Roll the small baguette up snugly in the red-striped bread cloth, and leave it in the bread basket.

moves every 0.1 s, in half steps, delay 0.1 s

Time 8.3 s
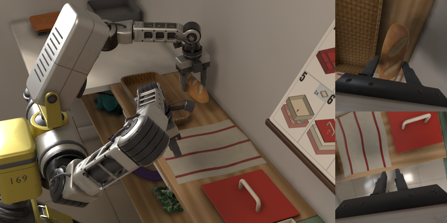C534 R509730541532594512536500407024e490662464 L527741647507600504592492538064e451688645

L509506392498502499500e519484473
L509506392e523486469
L509504392500502500500
L512504391500502500500
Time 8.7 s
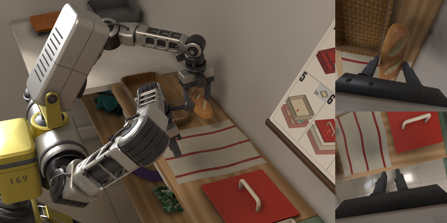C534 R509730541532594512536500407024e490663464 L530742623508600503592491537064e454684639

L511504393
L509506394500502500500
L509506392
L510514397
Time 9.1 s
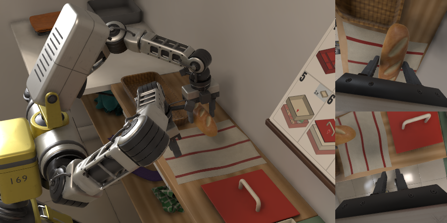C534 R509730541532594512536500407024e490662464 L532743600508600504593491536064e461683630

L508542425498502499500e528508458
L505570454
L502570481
L501552494
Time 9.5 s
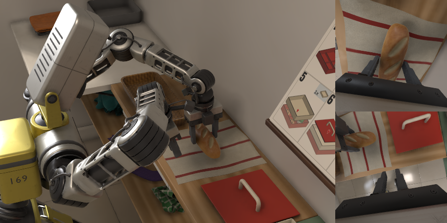C534 R509730541532594512536500407024e490662464 L533754585508600503593491535064e467685620

L500526500500500500500
hold
hold
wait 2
L499500502500500500513
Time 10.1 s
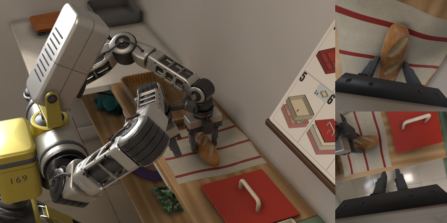C534 R509730541532594513536500407024e490662464 L533759585508600503593491535064e469688620

hold
L500500500
hold
L500494500
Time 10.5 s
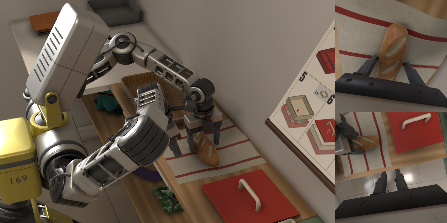C534 R509730541532594513536500407024e490662464 L533759585508600503593491535077e469688621

L498470499
L494444499500502500500
L480438500499516502500
L466450502498534504500
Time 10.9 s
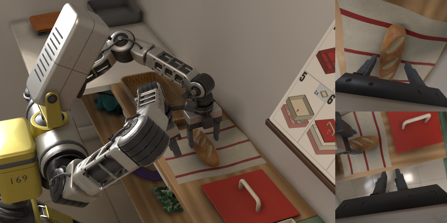C534 R509730541532594513536500407024e490662464 L533753585508600503593491535077e467685621

L455474506498550504500
L450494508500560504500
L446504508499564506500
R500504500499500502500 L445506510498564505500e473502540
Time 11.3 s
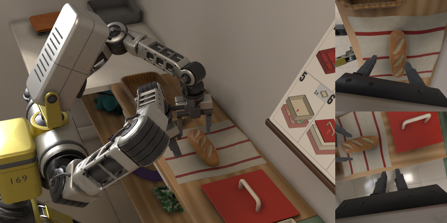C534 R509730541532594513536500407024e490662464 L524746586506600500600494501077e462682628

R500518509496500509500 L445506510498564505500
R501536518491500520500 L445504510499564506500
R500546524488500525500 L445506510499564506500
R499548526489500528500 L445506510499564506500
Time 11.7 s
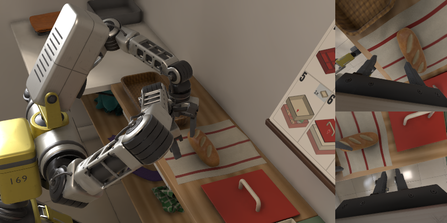C534 R509734543525596509536500407024e493664468 L512747588502600497589497455077e456683636

R497548525489500528500 L445506510498564505500
R498548523489500528500e534526551 L445506510498564505500e476508529
R498542523491500524500 L448506509499560506500e478504523
R500534520493500521500 L454504510500554504500e483506519
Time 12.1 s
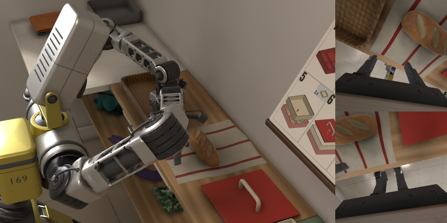C534 R509744549503600501536500407024e502669479 L500748590496600496558499419077e451686643

R499522511496500514500 L473502507499534502500
R501508503
hold
hold
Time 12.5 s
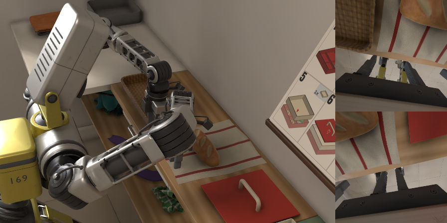C534 R509749551493600498536500407024e505673484 L493749592494600497535500406077e448687647

R501518498 L498518504501498503460
R502536496 L498538510501500503460
R502548496 L498550514500500500460
R501550498 L498550514499500497480
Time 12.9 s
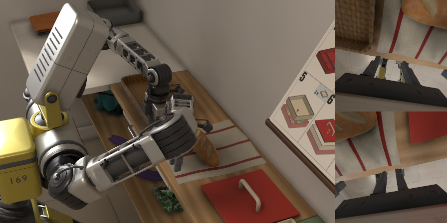C534 R509753551493600498536500407024e506675484 L493753593493600498535500406044e449689647

R501542498 L498542510
R501530498 L498530504500500500500
R500516500 L500516500
hold
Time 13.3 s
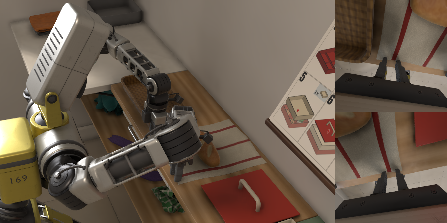C534 R509762551493600498536500407024e509678486 L493762595494600497535500406024e449693649

R500504500500500500497
R500504500500500500496
hold
R501504498499500502503
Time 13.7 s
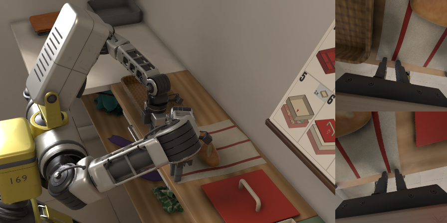C534 R509762551494600498536500407021e509678486 L493762595494600497535500406024e449694649

hold
hold
R500504500500500500490 L501504498499500502490
R499504502498500499490 L502504496499500502490
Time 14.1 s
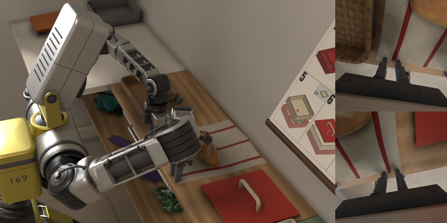C534 R509762551493600498536500407023e509679486 L493762595494600498535500406024e449694649

R498504505498500499493 L503504493500500500490
R495504511499500502493e498496514 L504504491500500500493
R495504511 L503504488500500500494
R496504509500500500495 L502504490
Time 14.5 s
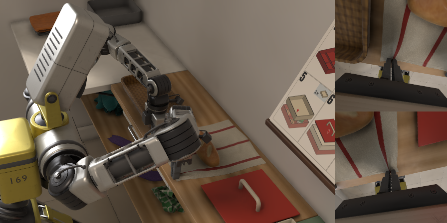C534 R509762552494600498536500407004e509678487 L493762593494600497535500406004e450693648

R498504505 L502504495499500502495
R498504504 L502504496
hold
hold
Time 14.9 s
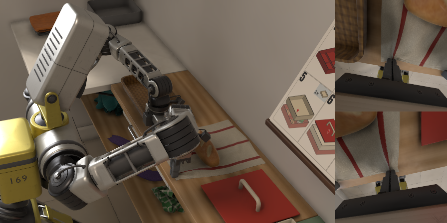C534 R508762553494600498536500407001e508678489 L494762592494600497536500407001e451694647

hold
hold
R507482503499500502500 L505482502e498486495
R515460505498500504500 L513460506501500503500
R525440507 L522440510500500504500
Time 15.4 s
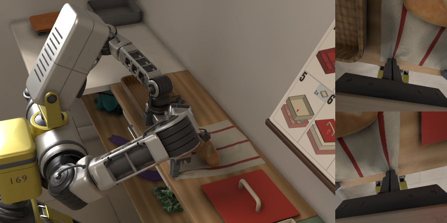C534 R509761553494600497536500407001e508677489 L494761592493600497536500407001e451693647

R534434511500500504500 L531434514498500504500
R544436515499500506500 L543434517498500504500
R549442518498500505500 L548440520498500505500
R557452519498500505500e499500535 L556450521498500505500
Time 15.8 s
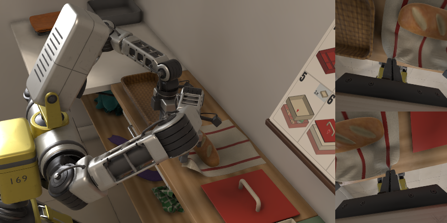C534 R516747556490599497536501407001e507676489 L501747595491600497536500407001e452689644

R562460524498500505500 L563462526498500505500
R570474525498500505500 L567476526497500507500
R573488527498500505500 L571490528499500508500
R572506526498500504500 L573506529e545514450
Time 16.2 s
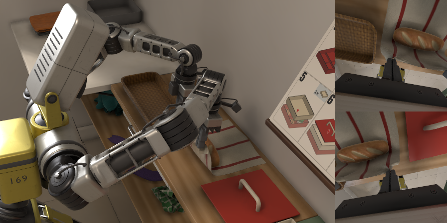C534 R529738561486599495536500407001e508679498 L514739600486599494536499407001e458688638

R570522525499500502500 L571522528e543520449
R564540523 L564540525
R554552520 L554554522
R541550516 L541550516
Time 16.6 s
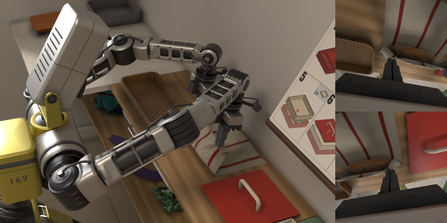C534 R544743566483598494536500407001e510689512 L529743606483598494535500406001e468693627

R528540511 L528540511
R514520504 L515522507
R504506500
hold
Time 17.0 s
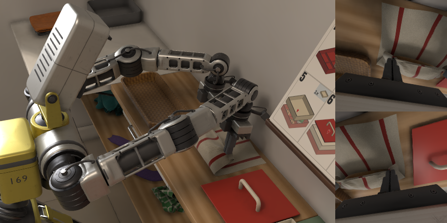C534 R550751568483598494536500407001e510698519 L535751608483598494535500406001e473700621

R502500501 L500500500
hold
hold
hold
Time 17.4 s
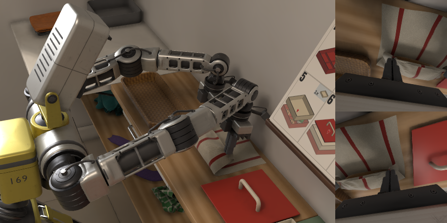C534 R550751568484598494536500407001e510698519 L535751609484599494535500406001e472700622

R500500500500500500523 L500500500500500500523
hold
hold
hold
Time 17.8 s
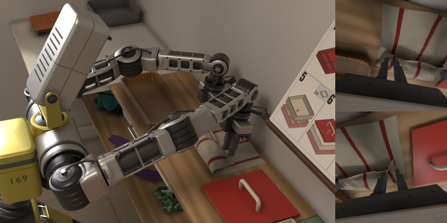C534 R550751568484598494536500407024e510698519 L535751609484599494535500407024e472700622

R502498501501500498500 L502498501
R518486508503500488500 L519486506502500490500
R537476515507500479500 L537476515507500479500
R546478519510500474500 L546478521511500472500
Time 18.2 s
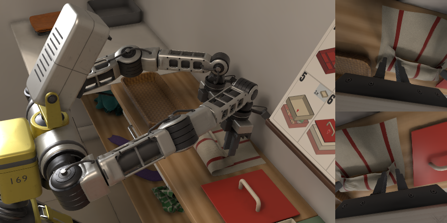C534 R552750569487599495536500407024e510697519 L537750609487599495535500406024e472699621

R551490519511500470500 L549490522511500470500
R553506518511500470500 L551506523511500470500
R554520516511500470500 L551520523511500470500
R555528514511500470500 L550528525511500470500
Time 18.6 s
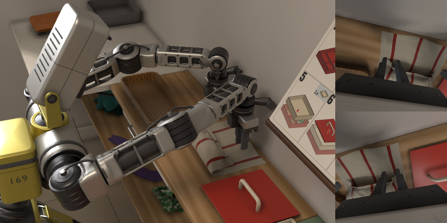C534 R563748573508600503536500407024e509695518 L547748614508600503535500407024e471697622

R553528513511500470500 L550528525511500470500
R547526513511500472500 L546526521511500472500
R541522512511500476500 L536522517509500476500
R523512508507500485500 L521512512
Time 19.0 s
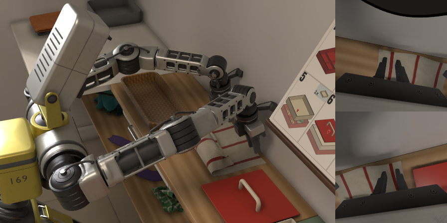C534 R574753576529595511535500406024e511696515 L558753619529595511535500406024e471700625

R507502503
L501500498
L500500500501500498500
R500500500 L500500500
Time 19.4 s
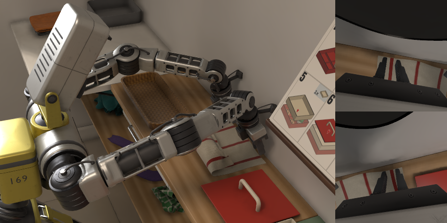C534 R577755577535593513535500406024e512697514 L560755620534593513536500407024e470701626

hold
R500504500 L500502500
R508516501502500496500 L508516501502500496500
R514528502502500495500 L515528505502500495500
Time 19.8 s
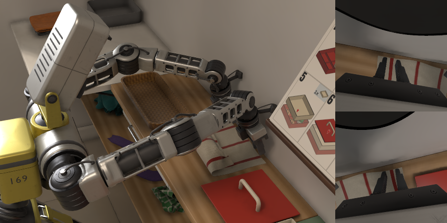C534 R577755577535593513535500406024e512697514 L560755620535593514536500407024e470700627

R513532501502500496500 L514532504
R506526501 L506528501
R502514501 L502516501
hold
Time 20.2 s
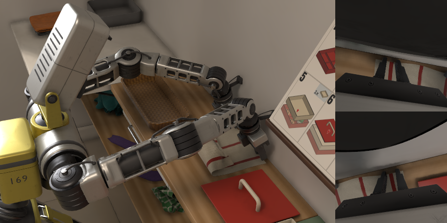C534 R579761577538591515535500406024e512700515 L563761621537592515536500407024e471704626

L499506502500500500500
hold
hold
R499504502500500500490 L500506500500500500490
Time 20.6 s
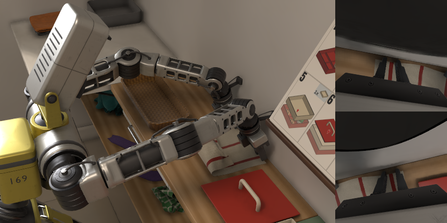C534 R579761577538591515535500406024e512700515 L563761621538591515535500407024e471704626

R498504504500500500490 L502506496500500500490
R497504507498500499493 L502506495499500502492
R495504511497500501493 L504506491499500502493
R495504511499500502495 L502506490
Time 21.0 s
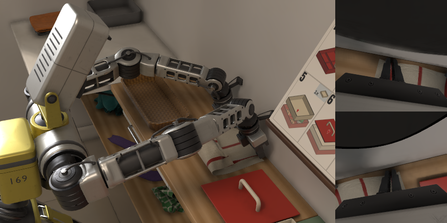C534 R579761578539591515535500406005e512700515 L563761620538591514535500407007e471704626

R495504511 L503506488502500501495
hold
hold
hold
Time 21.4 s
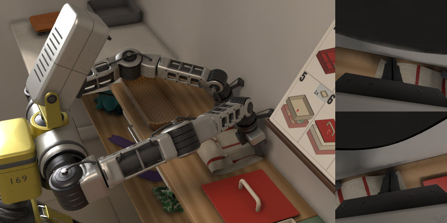C534 R578761580538591514535500406001e512701517 L564761618538591515536500407002e472704624

hold
R490480498501500498500 L489482495500500500500
R477456492502500496500 L477456492499500497500e478456523
R465432484502500495500 L464432488501500494500
R455426482502500495500 L455426484502500495500
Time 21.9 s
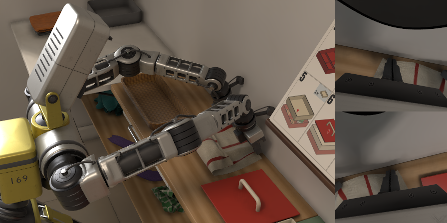C534 R576757579540591515535500406001e512696514 L562757617539591515536500407002e470700626

R448430479502500496500 L447430482502500495500
R441438475502500496500 L439436479502500496500
R433450474502500496500 L432450476502500496500
R426464470502500495500 L425464472502500495500
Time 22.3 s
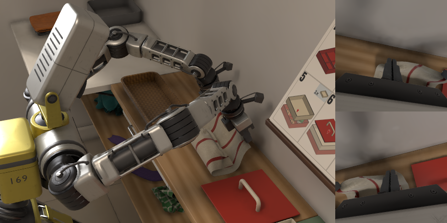C534 R565742575543589517535500406001e508680503 L550742613543589516536500407002e461687634

R420482468501500494500 L420482472502500495500
R420500468501500494500 L418500472502500495500
R424524470502500495500e484478462 L423522471502500495500e461480522
R429542472503500493500e494490471 L429540472503500493500e471488515
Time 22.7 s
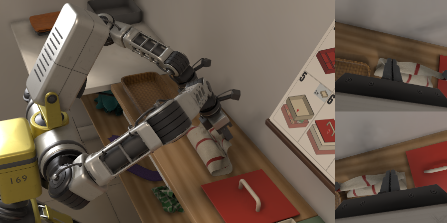C534 R548737568548586518535500406001e502669492 L533737608547586518536500407002e450680640

R438558476504500491500e499498488 L438558476503500493500e485500513
R449566481503500493500e513516495 L447566480501500492500
R462562487502500496500e520526500 L461562484
R472550489 L473550488501500498500
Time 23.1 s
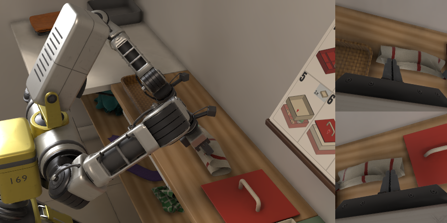C534 R535748563553582520535500406001e503669488 L520748602553583520536500407002e446680643

R485528495 L485528493
hold
hold
R500500500
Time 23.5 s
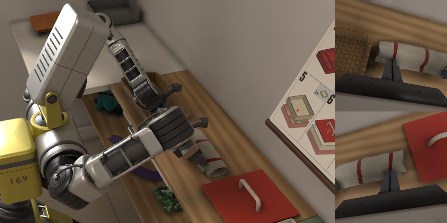C534 R531755562554582520535500406001e505672489 L516755601554582520536500407002e448682644

hold
R500500500500500500522 L500500500500500500522
hold
hold
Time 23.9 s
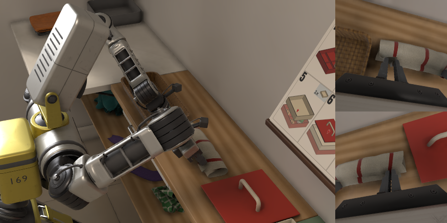C534 R531755562553582520535500406019e505672489 L516755601553582520536500407023e448682644

hold
R496498498 L496498498
R477486487498500504500 L479486493498498504500
R457468474496500509500 L465470486494492508500
